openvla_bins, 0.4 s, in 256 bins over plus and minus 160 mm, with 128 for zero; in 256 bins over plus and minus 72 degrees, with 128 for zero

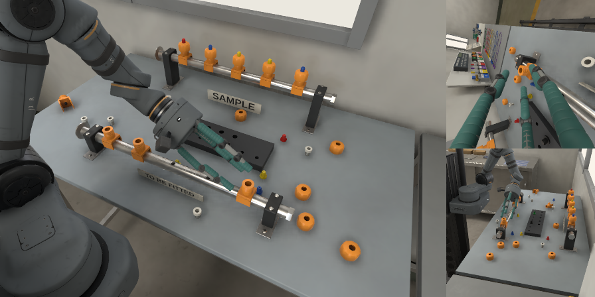R 32 53 631, 77 64 9, -62 77 -17, 54. Base. Camera 600, 1 -70 -71

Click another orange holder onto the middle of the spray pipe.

89 85 170 133 111 140 88 128 128 128
